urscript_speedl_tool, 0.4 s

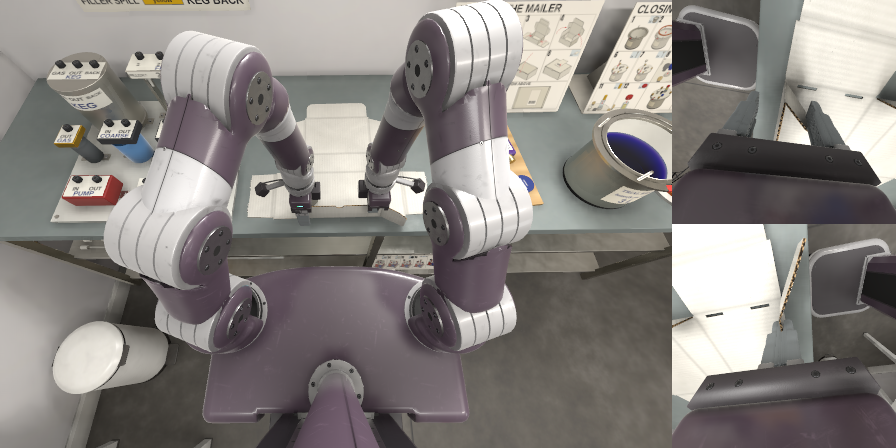R 99 678 350, 1 100 1, 2 1 -100, 2. L -84 689 348, -1 100 -1, -2 1 100, 67. Base. Head 0 66. Camera 741, 0 91 40, 100 0 0

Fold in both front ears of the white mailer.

speedl(in_tool([0.001, 0.000, 0.000, 0.00, 0.00, 0.00]), a=5) # right
rq_move(255) # right
speedl(in_tool([-0.017, -0.003, 0.002, 0.00, 0.00, 0.00]), a=5) # left
rq_move(74) # left
set_base([0.000, 0.000, 0.000])
set_head([0.00, 0.00])
